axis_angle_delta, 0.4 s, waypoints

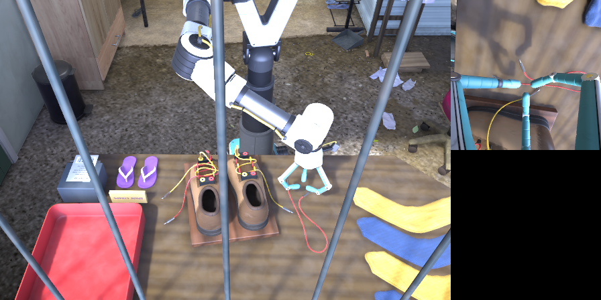R 568 20 847, 0 0 -100, 94 -34 0, 22, tips 0 -18 166, 15 8 166, -15 8 166. Base. Camera 1298 -304 1835, -69 8 -72, 14 99 -2

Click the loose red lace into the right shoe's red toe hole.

position: 0.0 0.0 -1.4; rotation: 0.28 -0.96 -0.06 0.3; gripper: 1.9; thumb: 0.0 0.2 0.2; index: -0.2 0.0 0.2; middle: 0.2 0.0 0.2
base: 0.0 0.0 0.0
